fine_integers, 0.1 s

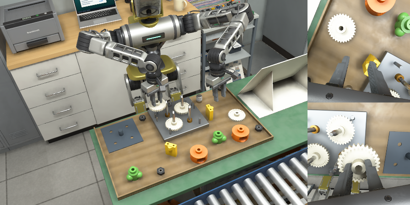R 456 -89 167, 0 0 -100, 36 -93 0, 25. L 485 201 130, 15 6 -99, 37 -93 0, 37. Base. Camera 1457 -288 1065, -74 14 -66, 26 96 -9
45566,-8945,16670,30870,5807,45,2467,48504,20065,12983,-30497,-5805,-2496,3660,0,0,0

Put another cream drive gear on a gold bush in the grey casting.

43242,-5380,17584,30897,5832,14,1409,50178,24005,10651,-29758,-7711,-3128,3660,3,3,1
